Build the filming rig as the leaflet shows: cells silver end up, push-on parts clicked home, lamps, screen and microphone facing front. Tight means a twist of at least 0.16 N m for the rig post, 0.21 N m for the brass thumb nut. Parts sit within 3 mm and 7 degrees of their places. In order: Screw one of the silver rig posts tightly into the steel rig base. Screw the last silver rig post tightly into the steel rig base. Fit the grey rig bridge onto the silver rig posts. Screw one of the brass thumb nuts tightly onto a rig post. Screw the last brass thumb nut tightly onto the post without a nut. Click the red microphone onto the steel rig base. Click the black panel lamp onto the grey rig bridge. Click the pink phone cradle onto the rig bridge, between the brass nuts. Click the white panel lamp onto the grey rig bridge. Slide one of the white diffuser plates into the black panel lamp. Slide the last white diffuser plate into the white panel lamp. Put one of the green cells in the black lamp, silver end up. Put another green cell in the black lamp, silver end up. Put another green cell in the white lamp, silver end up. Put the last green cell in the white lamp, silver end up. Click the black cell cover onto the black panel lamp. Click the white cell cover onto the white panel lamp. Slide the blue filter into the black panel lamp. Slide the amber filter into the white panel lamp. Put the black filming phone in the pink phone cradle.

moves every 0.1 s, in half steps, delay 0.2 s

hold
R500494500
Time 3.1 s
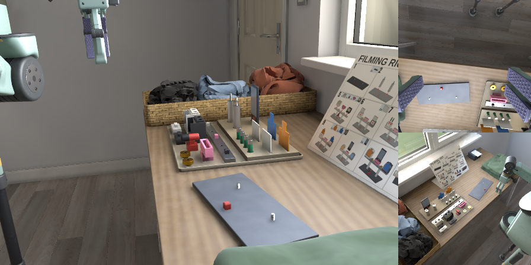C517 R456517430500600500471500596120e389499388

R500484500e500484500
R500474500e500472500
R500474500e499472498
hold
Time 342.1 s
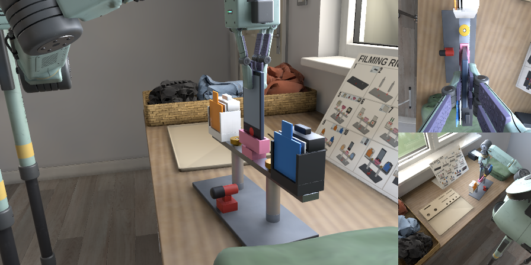C517 R528528421501600501594499535007e446497396

hold
R500502500500500500540
R500502500500500500540
R500500500500500500540
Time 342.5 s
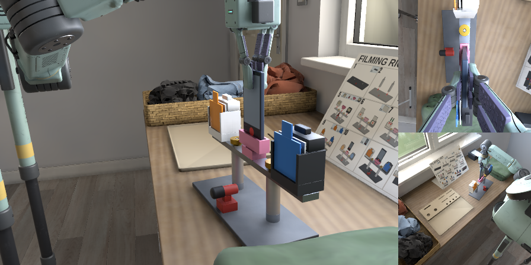C517 R529528421501600501594499535009e446497396

R500500500500500500540
R500500500500500500540
R500500500500500500540
R500500500500500500540
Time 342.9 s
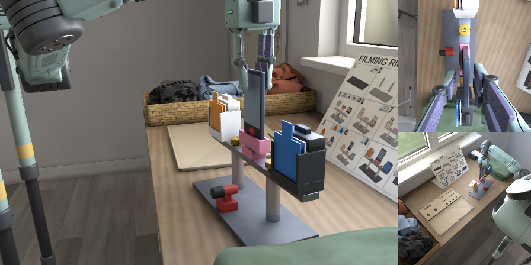C517 R529528421501600501594499535037e446497396

R500500500500500500540
R500500500500500500540
R500500500500500500536
hold
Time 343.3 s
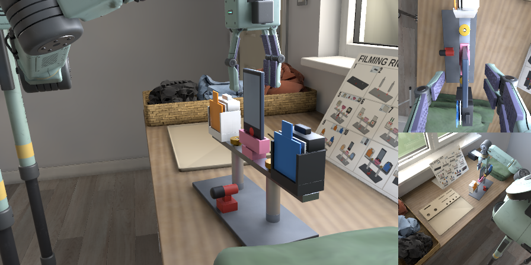C517 R529528421501600501594499535072e446497396

hold
hold
hold
hold
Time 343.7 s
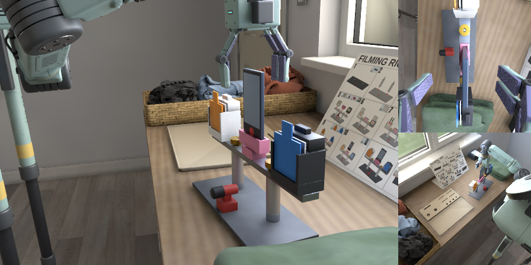C517 R529528421501600501594499535099e446497396

hold
R500488500
R500466500
R497448502
R489440505
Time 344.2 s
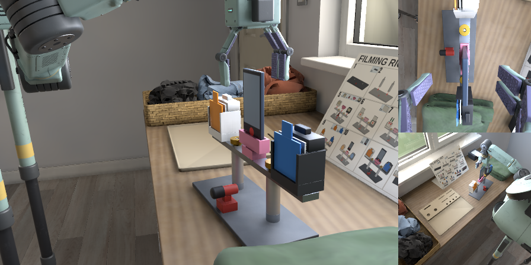C517 R529525421501600501594499535099e446495397

R469450514
R440472526e457480490
R418492536
R406498543
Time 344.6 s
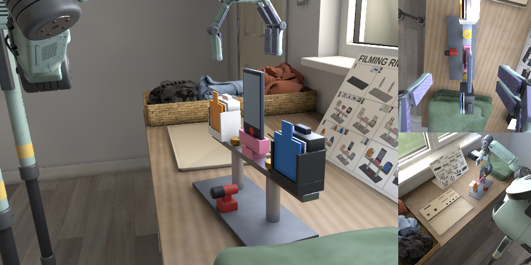C517 R522515424501600501594499535099e442490397

R409500540
R428502532
R456502520
R481502508
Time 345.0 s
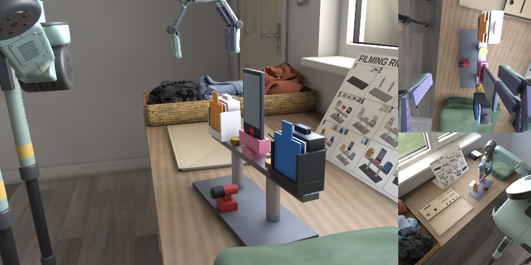C517 R504515432502600500594498535099e429490393

hold
hold
hold
hold
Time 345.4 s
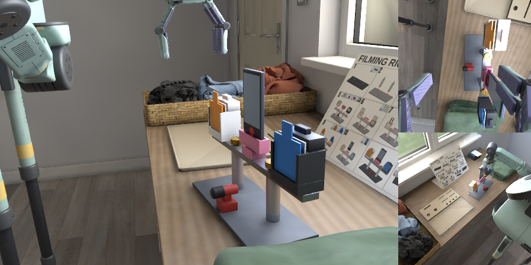C517 R501515433501600501594499535099e428490392

hold
hold
hold
hold
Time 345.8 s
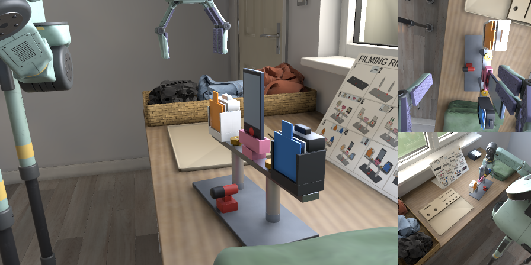C517 R501515433501600501594499535099e428490392

hold
hold
hold
hold
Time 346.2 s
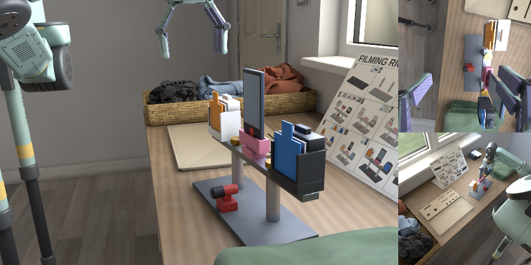C517 R501515433501600501594499535099e428490392

done
